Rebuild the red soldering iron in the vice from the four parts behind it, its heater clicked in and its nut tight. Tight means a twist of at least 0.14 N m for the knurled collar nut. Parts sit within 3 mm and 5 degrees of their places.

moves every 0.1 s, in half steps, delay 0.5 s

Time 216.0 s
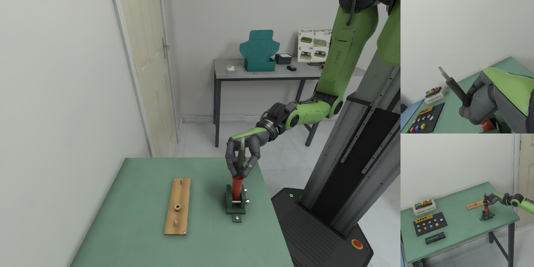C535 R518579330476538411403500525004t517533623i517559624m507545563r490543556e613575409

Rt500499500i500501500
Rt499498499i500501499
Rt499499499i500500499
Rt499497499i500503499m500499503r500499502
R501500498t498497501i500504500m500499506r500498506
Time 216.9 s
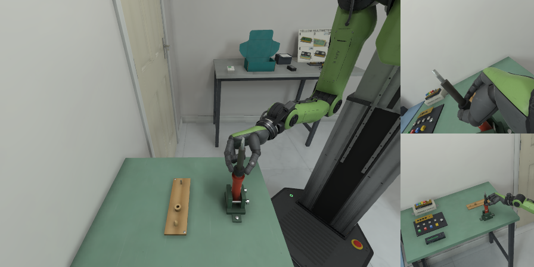C535 R518580333476538411403500526013t518527623i516565625m507545563r490543556e613575411

R499500502m499500502
Rm499500501
R500498500506498499500m500500501
R498496499515496497500
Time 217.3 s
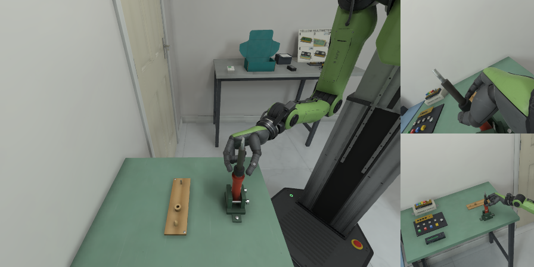C535 R519580332476538411403500526019t515524624i515570625m507544570r490540563e613575411

R498496499523494493500
R498496499526492493500
R500496497528490494500
R498494496528490494500
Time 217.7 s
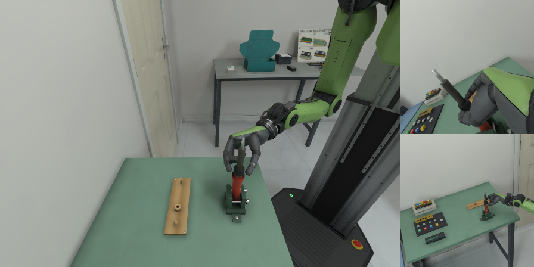C535 R518580333476538411403500526018t515524624i515570626m506544574r490540566e613575411

R498494496528490494500
R497496498527488495500
R497496498528486497500
R498496496528484497500
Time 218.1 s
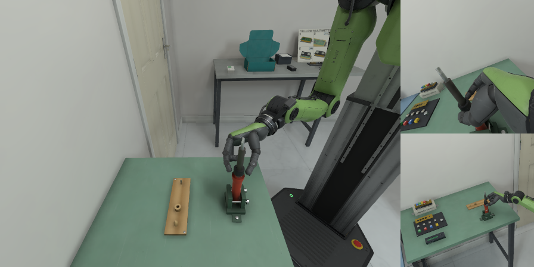C535 R518580333481551416402500522018t515524624i515570626m506543574r490540566e610575409

R498496496527484498500
R498496496527482498500
R498496496528480499500
R497496495528478499500
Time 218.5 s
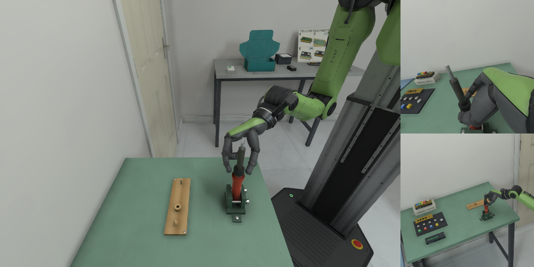C535 R518579332489567427401500514018t515524624i515570626m506543574r490540566e604574405

R498498493527476501500t500505500i500494500
R498498493526474503500
R498498496520478503500i500494500
Rt500499500i500494500
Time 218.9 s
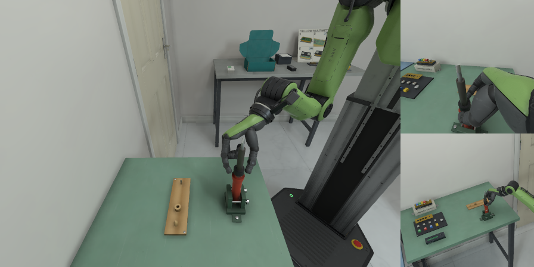C535 R518579332499582443400500501018t515524624i515570626m506543574r490540566e596573399

R500500500503498500500i500496500
Rt501515496i502486495m500500498r500500499
R502500501494506498500t503530490i505473488m500500497r500500497
R503500502484516498500t504540482i507464480m500500497
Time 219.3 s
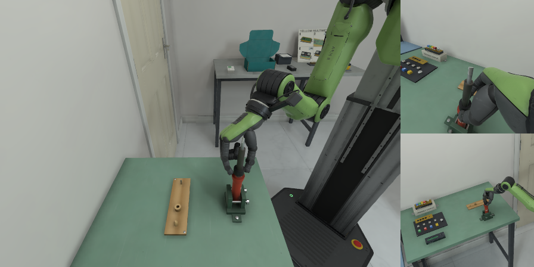C535 R518579332506592461401500483013t515527625i515565626m507543574r490540566e590570394

R503500505476524499500i507465481m500500497r500500497
R503502505473526499500i507464481m500500497r500500497
R503502505473524499500m500500497
R503502505472522501500m500500497r500500497
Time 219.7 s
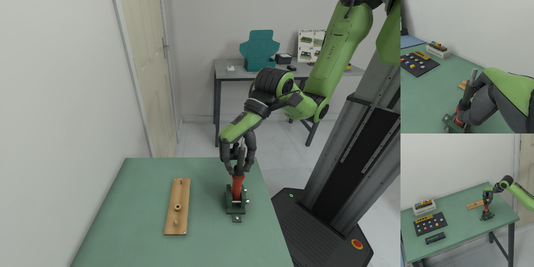C535 R518579332507593463402500481012t516526624i515563626m507543574r490540565e590570394

R503502505473520502500
R502504504473518502500t508536483m500500497r500501497
R502504504472516503500
R502504504473514505500t509535484m500500497
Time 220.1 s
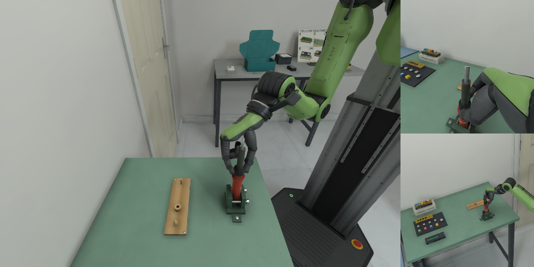C535 R518579332502585447400500497009t514529624i516562625m507544569r490540561e596573399

R501504506473514505500i507462479r500501499
R501504506472512506500
R501506506472512506500t511534485m500501499r500501499
R499506507472510506500
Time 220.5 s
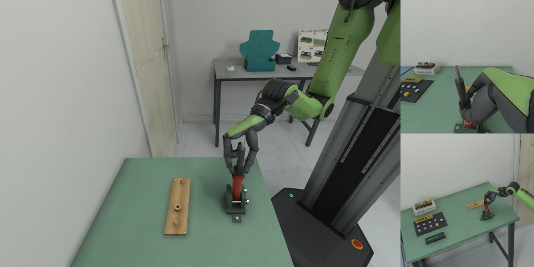C535 R518579332493573431401501511008t512531623i516563626m507544566r490541558e603574404

R499506507474510507500
R499506507474508507500
R498506506479506507500
R497504508489504504500t513533485r499501500
